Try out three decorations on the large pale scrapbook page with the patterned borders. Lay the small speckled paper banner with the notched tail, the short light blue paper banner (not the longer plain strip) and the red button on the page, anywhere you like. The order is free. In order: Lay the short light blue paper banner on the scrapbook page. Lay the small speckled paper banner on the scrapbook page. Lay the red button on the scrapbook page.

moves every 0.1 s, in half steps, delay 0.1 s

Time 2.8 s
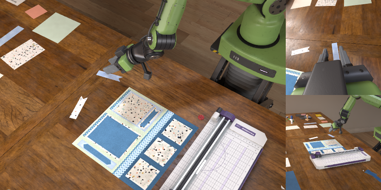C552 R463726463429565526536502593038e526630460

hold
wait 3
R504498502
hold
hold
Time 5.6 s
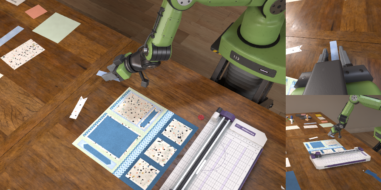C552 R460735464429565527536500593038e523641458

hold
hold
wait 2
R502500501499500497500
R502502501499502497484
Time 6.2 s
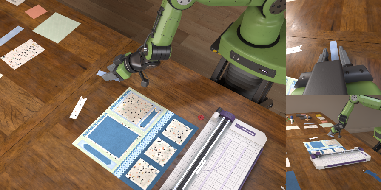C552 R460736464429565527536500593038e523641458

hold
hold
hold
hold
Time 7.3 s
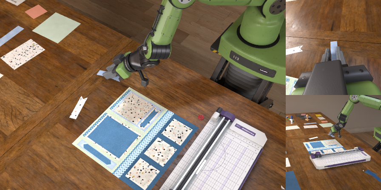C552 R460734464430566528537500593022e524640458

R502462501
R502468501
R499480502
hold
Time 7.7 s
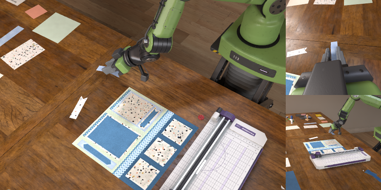C552 R460727464430566527536500593022e526633459

hold
hold
R509488484500492500500
R518480466500484500500
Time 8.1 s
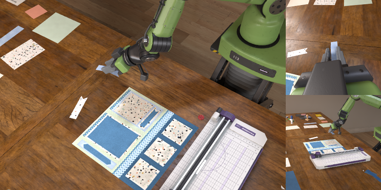C552 R460727464430566527536500593022e526633459

R525478445500474500500
R531484428500466500500
R537492418498458499500
R538496416498456499500
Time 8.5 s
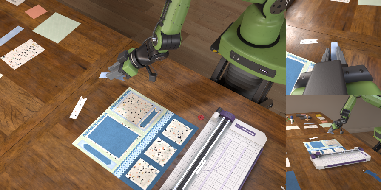C552 R466723451426566512515500599022e528628457

R537500418500454500500e503490508
R538504416500452500500
R541510415498454499500
R540516417498458499500
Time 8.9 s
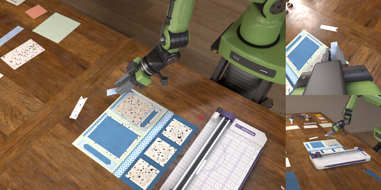C552 R474724433426566486481500598022e529625458

R536524426498468499500
R528528443500480500500
R520530465
R510528483
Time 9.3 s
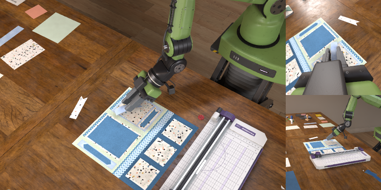C552 R481730418431567472462500593022e528629455

R504522495
R503512499498500499511
R501504503
hold
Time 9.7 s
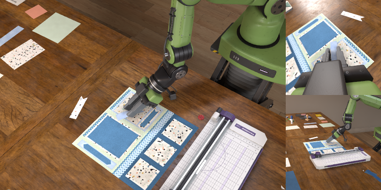C552 R481734417431567471462501593022e527634453

hold
hold
hold
hold
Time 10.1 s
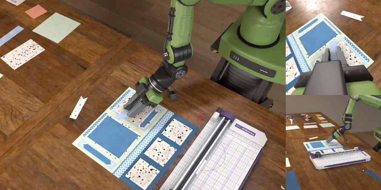C552 R481734417431567471462501593033e527634453

hold
R502496501
R502488501
R500480500500498500479
R500478500
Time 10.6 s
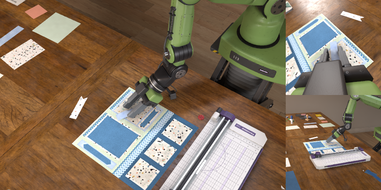C552 R481733417431567471462501592033e528632453

R501484503
R502490501
hold
hold
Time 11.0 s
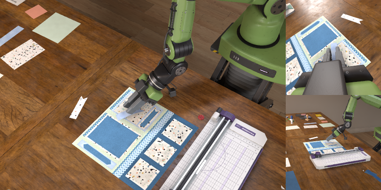C552 R481731417432567471461501592012e528631454

R502502501
R501510503
R501516503
R502518501
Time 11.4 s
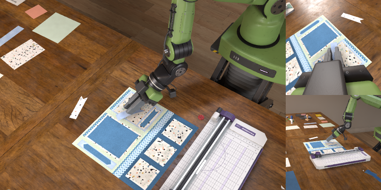C552 R481733417432567471461501592012e527632454

R502516501
hold
hold
hold
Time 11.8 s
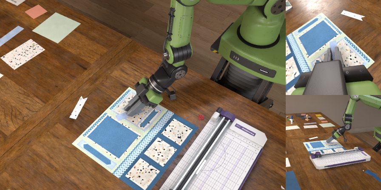C552 R481735417431567471461501592012e527634453

R497480503e501490507
R486460507e503472521
R462448516499494502500
R439452527498488504500
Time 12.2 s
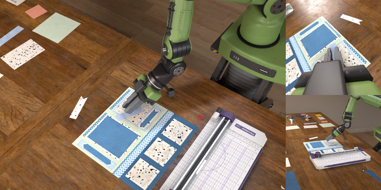C552 R478729418432566470460501592012e527630458

R418462535498484504500
R406474538496480505500
R402486541496478505500
R404496542498478505500
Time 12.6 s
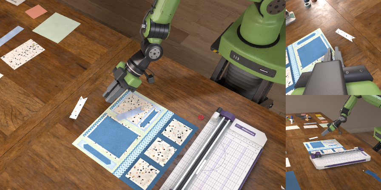C552 R461724425434564461450501587012e525629469

R417506537498480504500
R434512529498486504500
R456514519498492504500
R473516512499494502500
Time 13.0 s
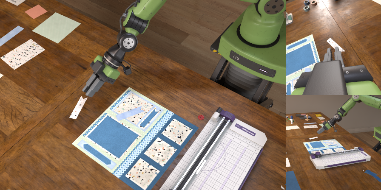C552 R444726432438562452439500579012e521642479

R488510508
hold
hold
hold
hold
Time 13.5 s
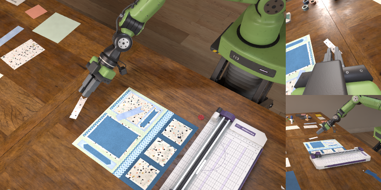C552 R442727433438562451438500579012e520645480

hold
hold
R503496499
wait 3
R492502494
R480508486
R477518483
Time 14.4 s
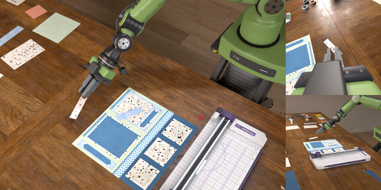C552 R440728432438562451438500579012e520648478

R482524485500502500500
R490524493
R496520498
R500514500
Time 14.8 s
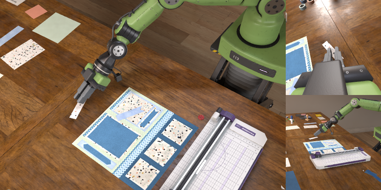C552 R437733429438562452439500579012e519654476

R503510499
R506504501500504500500
R514502504500508500500
R521502507501514498500
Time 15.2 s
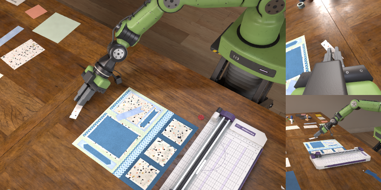C552 R437735429437562452440500580012e519656475

R530502511501522498500
R536502512502526496500
R540502514502528496500
R537500515502526496500e505472489
